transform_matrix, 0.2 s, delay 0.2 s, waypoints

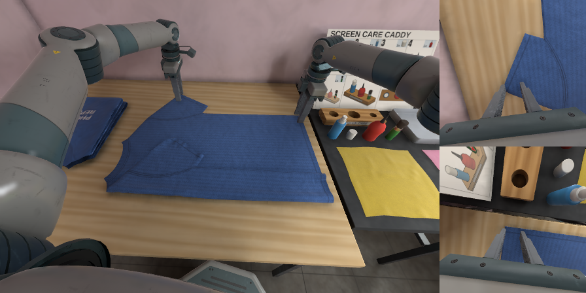R 777 -142 21, 0 0 -100, -98 -22 0, 40. L 784 386 21, 0 0 -100, -98 -21 0, 40. Base. Head 15 50. Camera 132 21 526, 62 17 -77, 26 -97 0
right matrix: 0.216 -0.976 0.000 0.777 -0.976 -0.216 0.004 -0.142 -0.004 0.000 -1.000 0.021; gripper: 0.040
left matrix: 0.206 -0.979 0.001 0.784 -0.979 -0.206 -0.002 0.386 0.002 -0.001 -1.000 0.021; gripper: 0.040
base: 0.000 0.000 0.000
head: 0.261 0.872

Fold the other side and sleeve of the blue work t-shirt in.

right matrix: 0.207 -0.978 -0.006 0.777 -0.978 -0.207 -0.001 -0.143 0.000 0.006 -1.000 0.019
left matrix: 0.209 -0.978 0.000 0.784 -0.978 -0.209 -0.016 0.386 0.016 0.004 -1.000 0.020
